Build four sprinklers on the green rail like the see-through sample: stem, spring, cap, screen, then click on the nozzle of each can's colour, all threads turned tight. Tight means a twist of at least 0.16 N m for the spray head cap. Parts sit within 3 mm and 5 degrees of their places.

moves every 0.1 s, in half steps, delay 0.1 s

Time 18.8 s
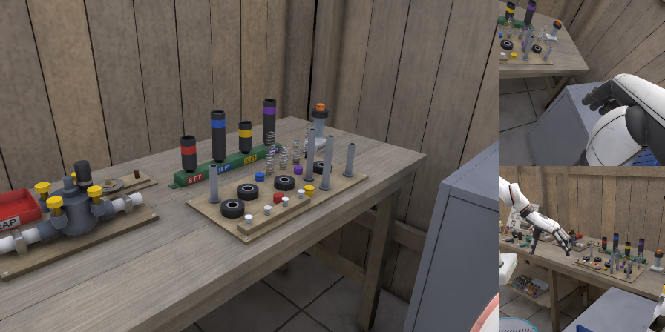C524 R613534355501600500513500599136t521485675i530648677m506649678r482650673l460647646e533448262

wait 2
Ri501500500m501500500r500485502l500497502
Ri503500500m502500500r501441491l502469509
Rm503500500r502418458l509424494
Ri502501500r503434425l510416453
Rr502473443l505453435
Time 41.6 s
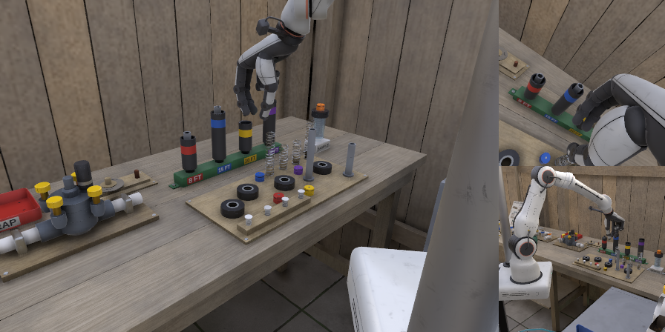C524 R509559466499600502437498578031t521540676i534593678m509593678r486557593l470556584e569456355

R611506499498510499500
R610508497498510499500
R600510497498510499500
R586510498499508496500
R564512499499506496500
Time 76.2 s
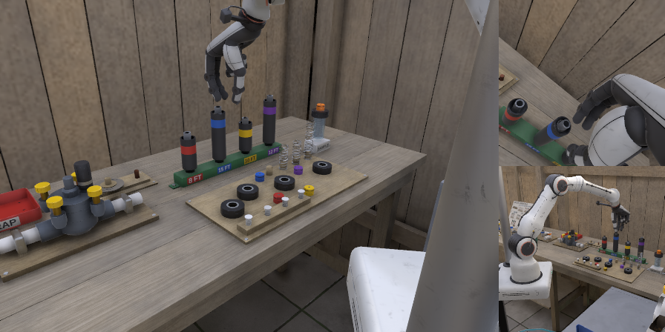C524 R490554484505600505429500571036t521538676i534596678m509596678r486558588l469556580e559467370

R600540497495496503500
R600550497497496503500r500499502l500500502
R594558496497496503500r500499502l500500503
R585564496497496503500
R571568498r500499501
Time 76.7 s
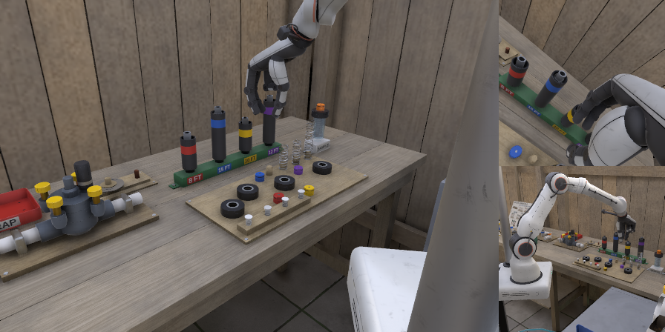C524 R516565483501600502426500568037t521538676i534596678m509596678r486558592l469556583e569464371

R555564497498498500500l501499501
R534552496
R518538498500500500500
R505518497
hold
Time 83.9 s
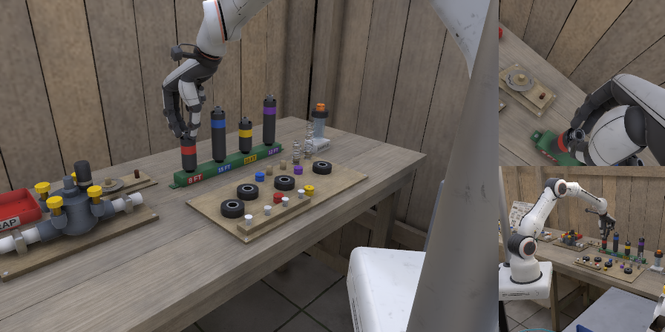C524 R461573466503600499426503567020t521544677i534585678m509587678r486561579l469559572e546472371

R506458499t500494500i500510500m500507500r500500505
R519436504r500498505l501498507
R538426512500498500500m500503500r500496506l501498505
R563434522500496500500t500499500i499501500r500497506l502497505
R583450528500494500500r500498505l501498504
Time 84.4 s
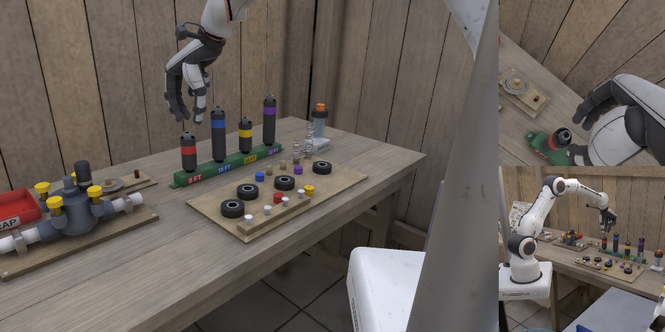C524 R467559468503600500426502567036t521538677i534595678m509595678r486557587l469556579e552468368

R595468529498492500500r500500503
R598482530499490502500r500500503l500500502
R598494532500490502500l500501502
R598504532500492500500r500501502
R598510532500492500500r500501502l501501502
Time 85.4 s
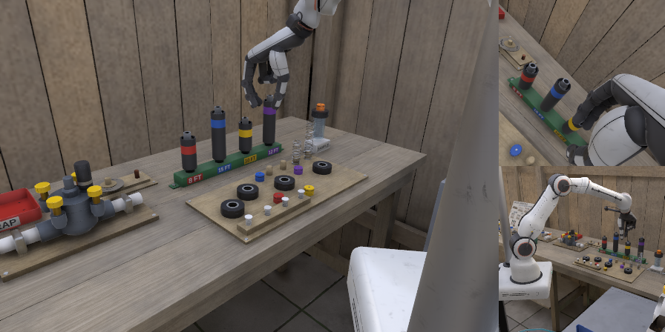C524 R515559485501600500416501555037t521537677i533595678m509596678r486558594l470556585e570467375

R585550527500494502500
R578558525500494500500
R559562517
R542558511502498500500
R524546505
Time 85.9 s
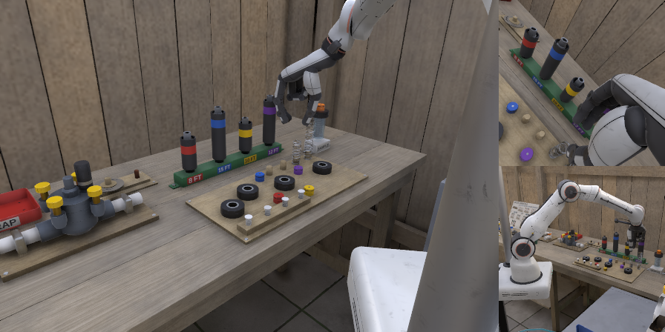C524 R536574492500600500413500550037t521537677i533595678m509596678r486558594l470556585e577473384

R511530502
R504514499
hold
hold
hold
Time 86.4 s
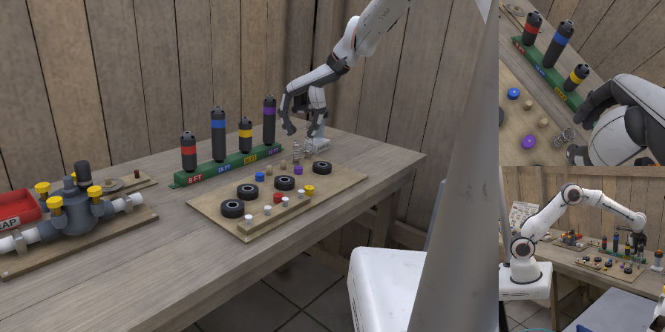C524 R539581493500600501413499549037t521537677i533595678m509596678r486558594l470556585e578476386

R493512496t500505500i500494500m500496500
R486524493
R490530492t500505500i500494500m500496500
R499524496500500500500t500504500i500494500m500496500
R501516498t500504500i500494500m500496500
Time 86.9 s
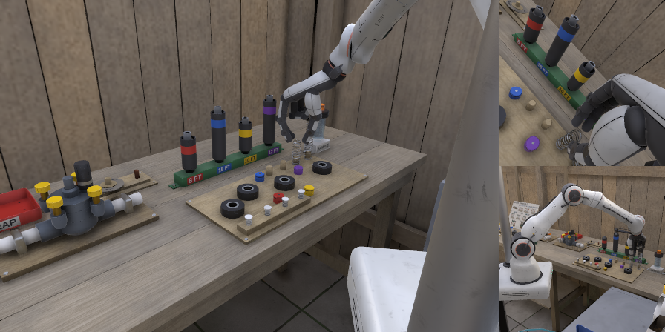C524 R537587493500600501413500549025t521543677i533589678m509591678r486558594l470556585e577477387

R502510500t500504500i500494500m500496500
R501504498500500500500t500504500i500494500m500496500
Rt500500499i500498499m500501500
Rt500505498i500498498m500499499r500500499l500500499
Rt501510497i499497498m500497498r500500496l500500496
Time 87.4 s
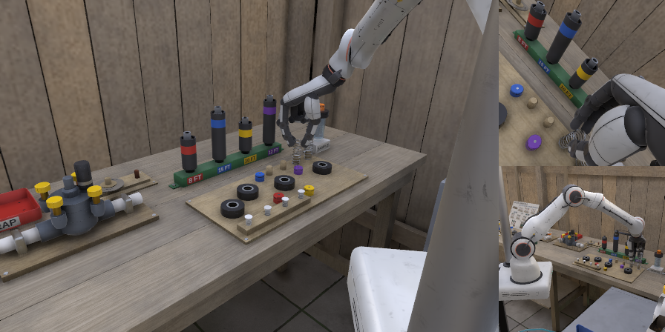C524 R537589493500600501413500549018t521545677i534582678m509588678r486558594l470556585e577478388

Rt501512497i499495499m500495498l501500496
R501494498t501510498r500500496l501501496
R501478498r500500496l501501496
R500456500m500495498r500500496
R498426500r499501496l500501497
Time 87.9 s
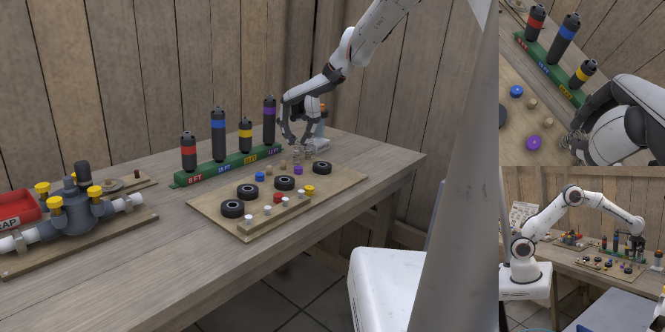C524 R537586493500600501413500549015t521548676i534582678m509588677r486557588l470557578e577478388

R492406500r499501496l500501497
R474400502500504500500
R455406509500508500500r500501496l500501497
R437422511500512500500
R421432514500516500500
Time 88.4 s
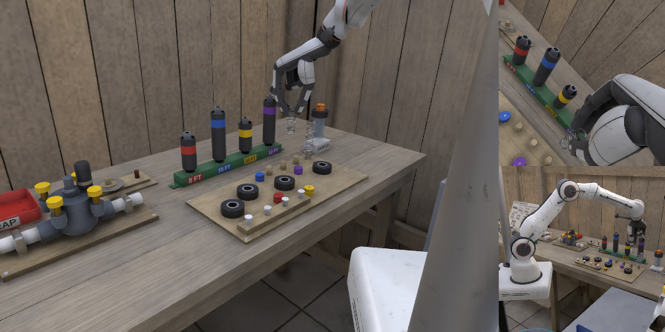C524 R530563494500600501415500553015t521548676i534582678m509588677r486558582l469558574e575472382

R409450515500520500500r500502498l500501499
R405462516500520500500
R413478514502518500500
R423488514502516501500
R445500509502510501500
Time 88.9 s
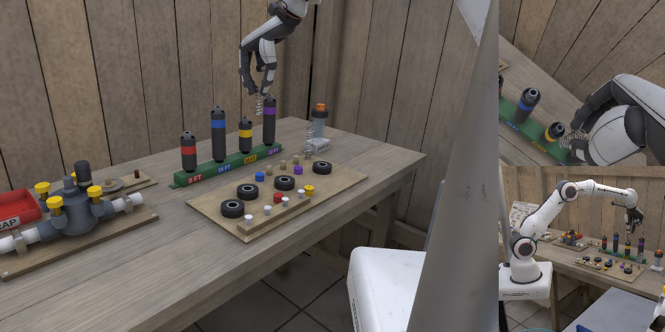C524 R504552499501600500427500568015t521548676i534582678m509588677r486560580l469560572e563475383

R466506506502504501500
R486504501
hold
hold
hold
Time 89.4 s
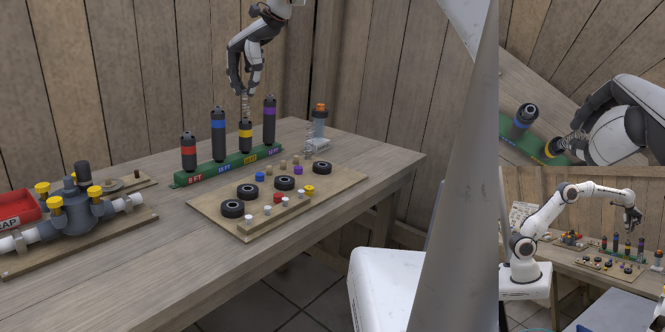C524 R499553500500600501428500569015t521548676i534582678m509588677r486560580l469560572e561477384

hold
R501502498500500502500
R501506496
R501506496
R501504496500500502500
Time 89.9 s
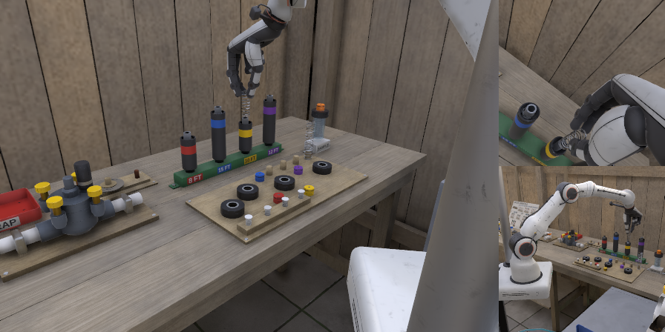C524 R499555500499600501428499569015t521548676i534582678m509588677r486560580l469560572e561477384

R501506498
R501508498
R501508498
R501506498
hold
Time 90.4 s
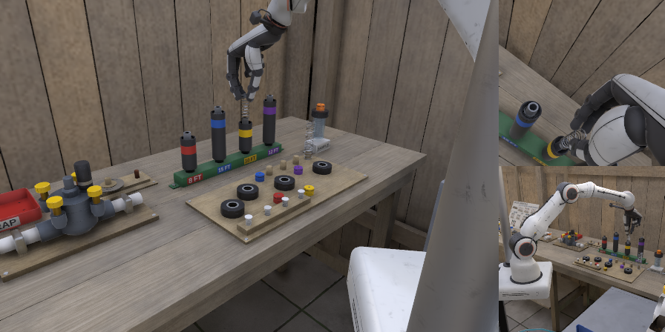C524 R499557500499600501428498569015t521548676i534582678m509588677r486560580l469560572e561477384

hold
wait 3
R501496496
hold
R501496498
hold
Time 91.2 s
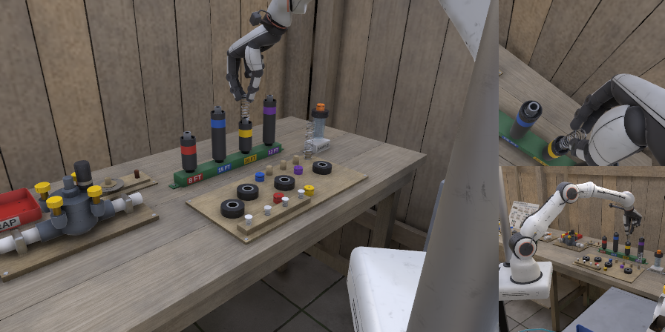C524 R499557500499600501428498569015t521548676i534582678m509588677r486560580l469560572e561477384

hold
R501518498
R501540498
R501556498
R501558496
R501546496
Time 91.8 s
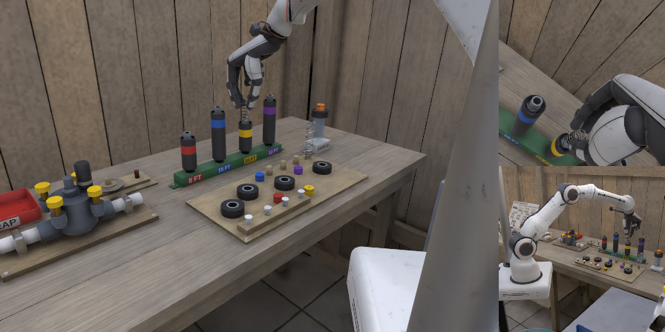C524 R498565500499600501428499569015t521548676i534582678m509588677r486560580l469560572e561478385

R501528498
R501510498
R501502498
R501498498
hold
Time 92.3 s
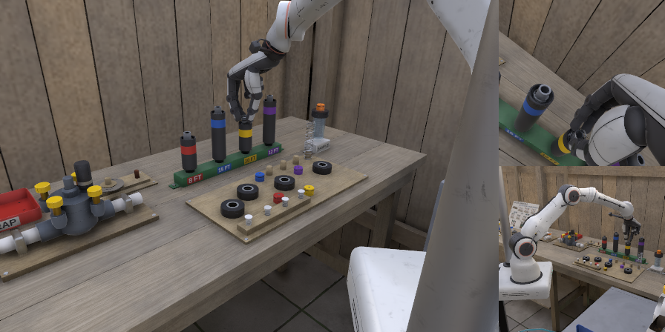C524 R498572500499600501428498569015t521548676i534582678m509588677r486560580l469560572e560480386

Rt501507498i499496498m500496498
Rt500502500i500499500m500499500
R501500498t500499500i500501500m500501500
Rt500499500i500501500m500501500
Rt500499500i500502500m500502500
Rt500498500i500503500m500503500
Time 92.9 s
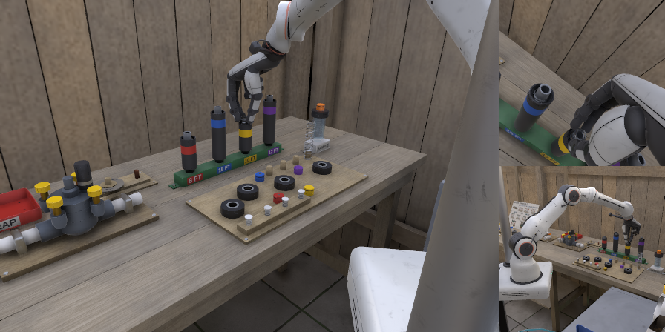C524 R498573500499600501428498569019t521546677i534583678m509589677r486560580l469560572e560480386

R503494497t500494500i500507500m500506500r500499502l500499502
R508478498t500492500i500512500m500507500r500496504l500500504
R516458498500502500500m500504500r500498508l500498505
R539442499500508500500i500505500m500501500r500499506l501497508
R566438501500516500500m500499500r500500504
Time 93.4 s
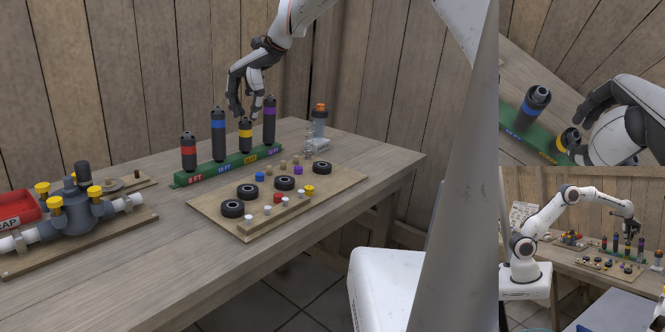C524 R501567500499600501429498570037t521538677i534596678m509597678r486557586l469558578e562477384

R589450502500522500500r500500503l501498504
R597464502500526498500r500500503l501500502
R603482500500528498500r500500503l501500502
R605492502500528498500r500500503
R607506501500528498500r500500503
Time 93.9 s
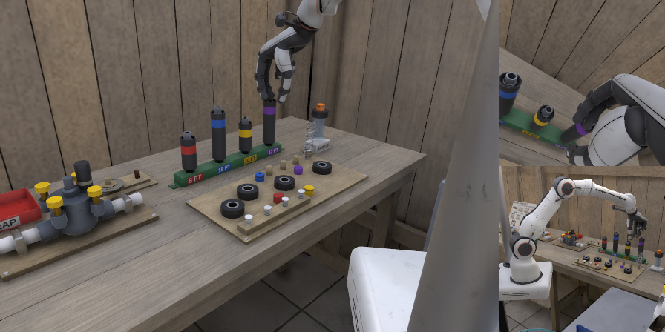C524 R522558500499600502444498583037t521538677i534596678m509596678r486557591l470556584e570469377

R603518500500528498500
R588532500499522496500
R566540499499514496500
R539538499500508498500
R520532499
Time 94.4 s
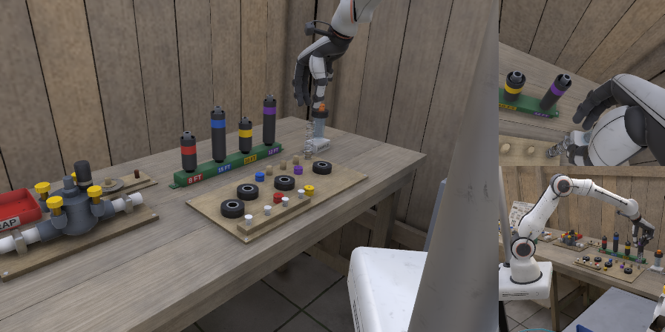C524 R548565501500600501464499593037t521538677i534596678m509596678r486557594l470556584e577466375

R506516499
R501504498
hold
R501498498
R500500498t500503500i500497500m500498500
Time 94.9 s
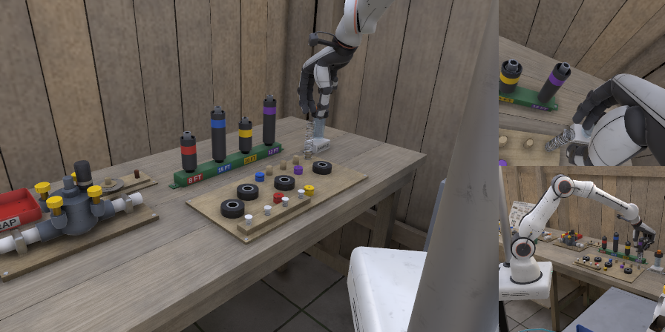C524 R549568501500600501464499593037t521538677i534596678m509596678r486557594l470556584e577467376

R494512501t500505500i500495500m500496500
R490526502t500505500i500495500m500496500
R492530502t500504500i500494500m500496500
R498522500t500504500i500494500m500496500
R501516498t500504500i500494500m500496500
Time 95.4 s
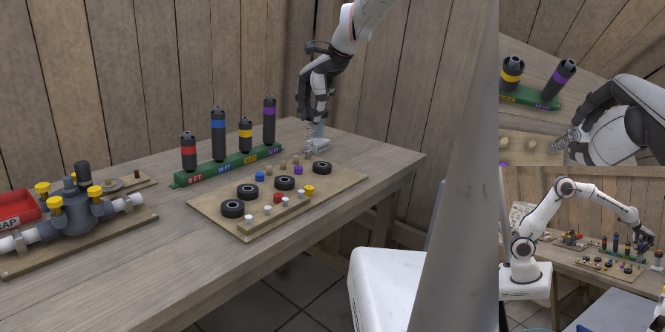C524 R547574502500600501464499593024t521544677i534588678m509590678r486557594l470556584e576469378

R501512498t500504500i500494500m500496500
Rt500501500i500494500m500496500
R501500498t500502499i499498499m500500499
Rt501507498i499498499m500499499r500500498l500500498
Rt501512497i499497498m500498499r500500496l500500496
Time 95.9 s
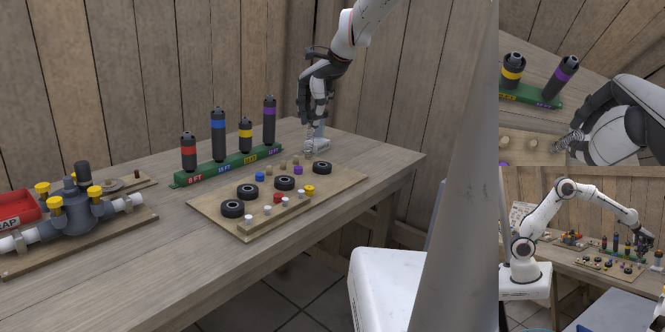C524 R547576502500600501464499593018t521545677i534583678m509587677r486557594l470556584e576469379

Rt501512497i499495498m500496499r500500496l501501496
R501494498i499494498m500495498r500500496l501501496
R501480498r499500496l501501497
R501460498r499500496l500501497
R501432498r500501496l500501497
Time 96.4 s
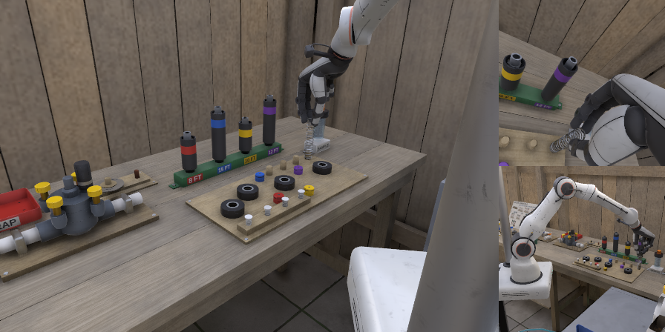C524 R547574502500600501464499593016t521548676i534583678m509587677r486557587l470557578e576469378

R502410500
R497396503r500501496l500501497
R491398504
R478402509r499501497l500501497
R465410517498498500500
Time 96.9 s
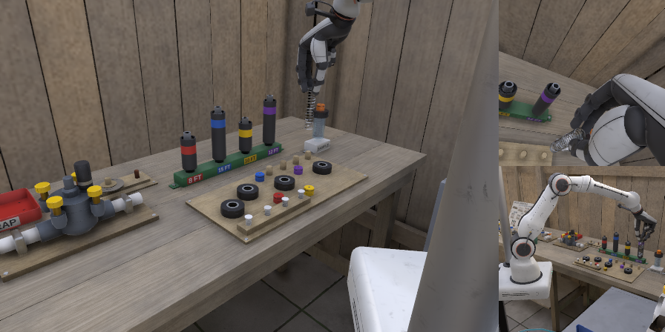C524 R545550503500600501465499593016t521548676i534583678m509587677r486558581l469559574e576465373

R450418524500496500500r500502499
R439426531500496500500
R430436535500496500500r500502499
R428448535500496500500
R430466533
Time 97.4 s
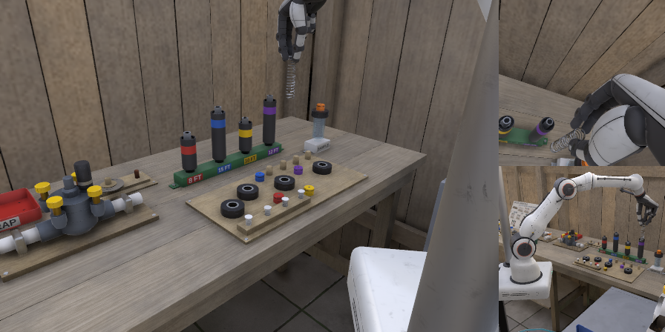C524 R530530511500600500462500592016t521548676i534583678m509587677r486560580l469559572e571471380

R439480529502496501500
R458498520
R478508511
R493506504
hold
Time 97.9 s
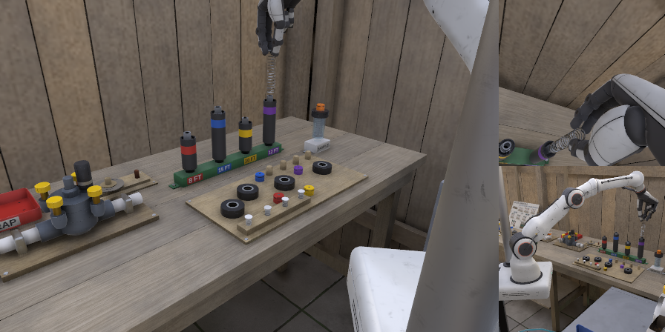C524 R517528517500600501460500592016t521548676i534583678m509587677r486561580l469559572e564483390

R501496498
hold
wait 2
R501500498
R501502498
R499506496
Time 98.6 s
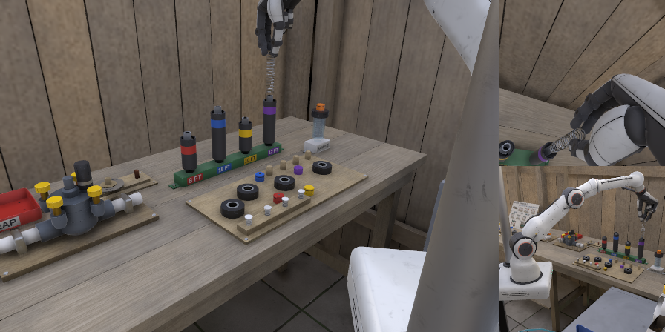C524 R517529517500600501460499591016t521548676i534583678m509587677r486561580l469559572e563483390

R499506496
R501506496500500498500
R503506497
R501506498
R501506498
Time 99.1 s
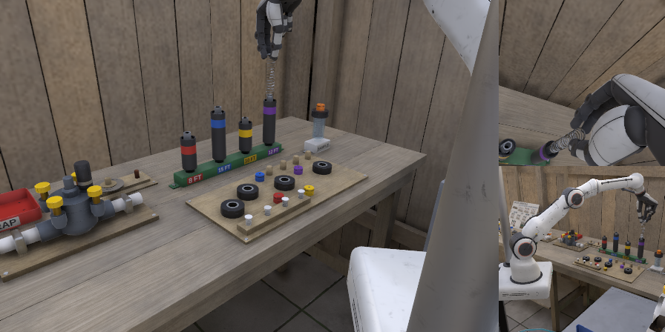C524 R517531517501600501460500591016t521548676i534583678m509587677r486561580l469559572e563483390

R501504498
hold
hold
hold
R503512497
R503532497
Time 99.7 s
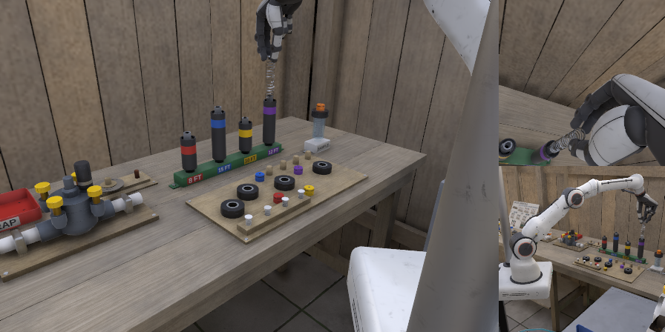C524 R517532517501600501460500591016t521548676i534583678m509587677r486561580l469559572e563483390

R501554498
R501566498
R501574496
R501572498
R501560498
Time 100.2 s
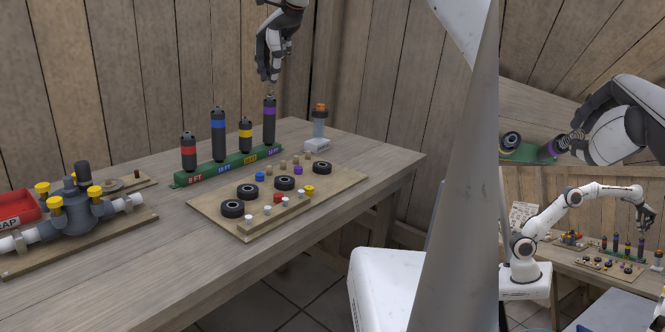C524 R517551517501600500460500591016t521548676i534583678m509587677r486561580l469559572e563482389

R501548498
R501532498
R501522498
R503508497
hold
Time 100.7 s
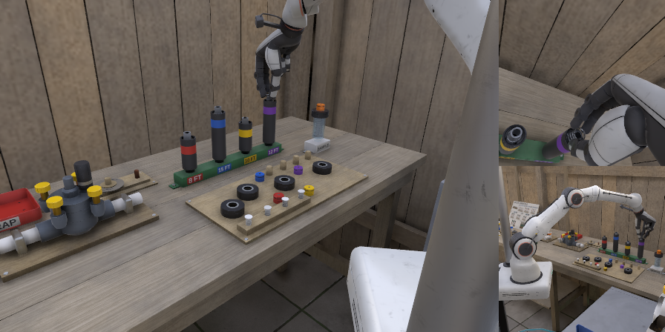C524 R517560517501600500460500591016t521548676i534583678m509587677r486561580l469559572e563483390

hold
hold
Rt502510497
Rt501503500i499504502m499493495
Rt501484503i499522504m498483480r500500502l500500501
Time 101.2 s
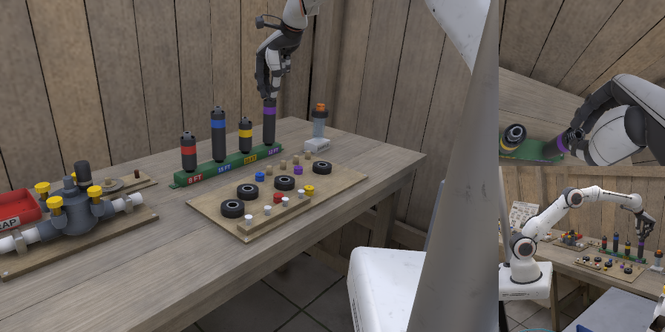C524 R517560517501600501460500592017t522547676i534585679m509586676r486561580l469559572e563483390

R501498498t499462504i494547503m498475457r500499502l501499504
Rt498454501i491551498m500483444r500499507
Rt500456495i493533495m501492453r500497511l501498505
Rt500473495i493517495l501498508
Rm501499492r500499506
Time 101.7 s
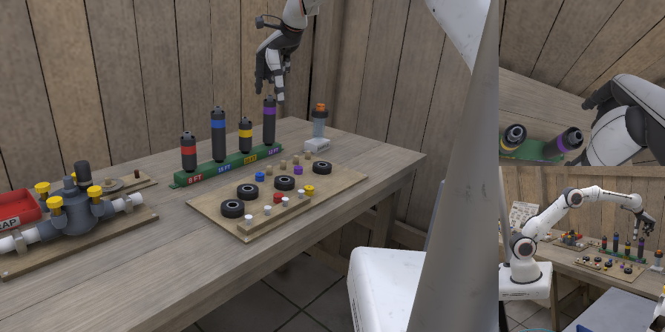C524 R517560517501600501460500591087t521492677i525639679m508562611r486558590l470557578e563483390

Rm501499497l500499505
hold
hold
R503478493t500509501i500496501
R503460487500498500500t500514501i500490501
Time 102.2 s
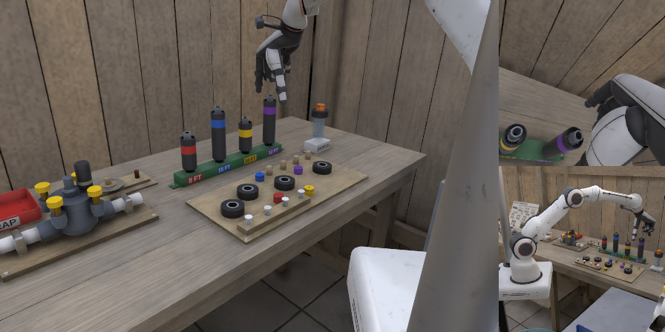C524 R517560517501600501460500592098t521485675i521647677m509562606r486557594l470555584e563483390

R505456468500490500500t500516501i500488501
R508470449500480500500t500513500i500490499
R512490436500470500500t500514500i500490499
R513512431498466500500t500514500i500489500
R514530429496462501500t500513500i500487500
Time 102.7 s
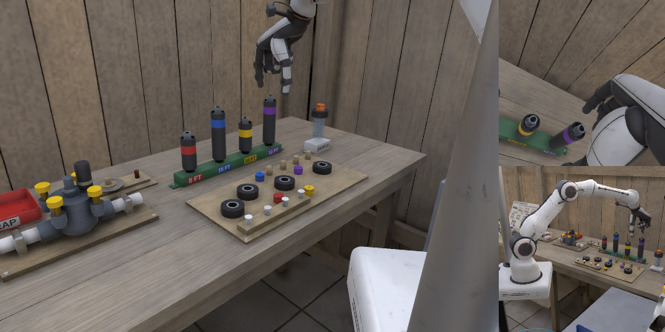C524 R518553506501600502445499583063t521510676i521627678m509562606r486557594l470555584e566474382

R514538429497462503500t500504500i500487500
R514544429499462502500t500502500i500495500
R514548429498462500500t500498500
R514554427496462501500t500503500i500497500m500500499r500500499l501500499
R512556429496462501500t500501500i500498500r499500500l501500500
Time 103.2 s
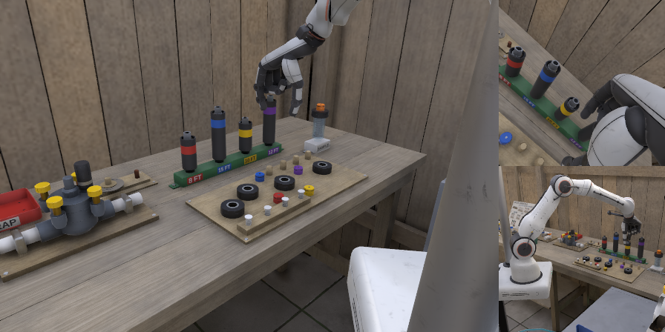C524 R522565487501600502419499559050t522517677i521615678m509562606r486557594l470555584e571467375

R514560427496462501500t500502500i500498500
R514562427498462500500t500507500i500494500m500500498r500500498l500500499
R514566429498462500500t500501500i500498500m500500501r500500501l500500501
R512568429496462501500i500501500r500500501l500500501
R511566434496466501500t500498500
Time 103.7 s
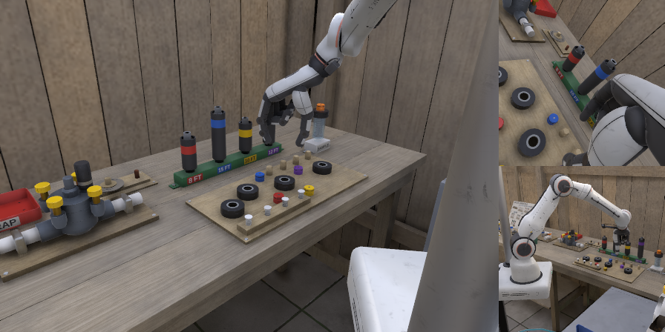C524 R525583467500600502403500525043t522521677i521611678m509561605r486557594l470555585e573467375

R510562440498472500500
R508548457498484500500
R506532474
R505516486
hold
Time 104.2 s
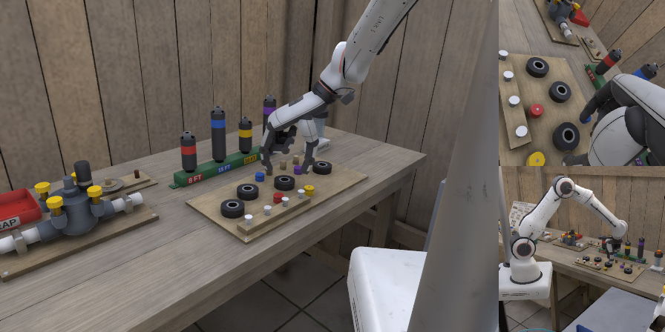C524 R526595458500600501401500511044t522521677i521612678m509562606r486557594l470555585e574468377

hold
R496510493t500504500i500497500
R491524490t500506500i500495500
R493528489498498500500t500506500i500495500
R499522496t500505500i500495500
R501514498t500504500i500495500
